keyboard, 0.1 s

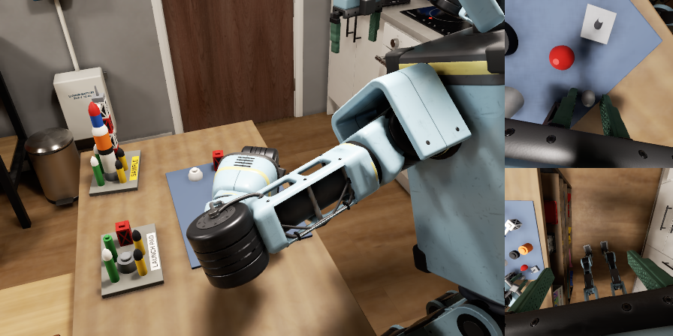R 229 424 1106, 0 100 0, 85 0 52, 110. L -19 747 760, -1 100 -1, 71 0 -70, 35. Base. Camera 768, -3 58 81, 100 6 0

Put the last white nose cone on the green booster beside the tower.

L> x32
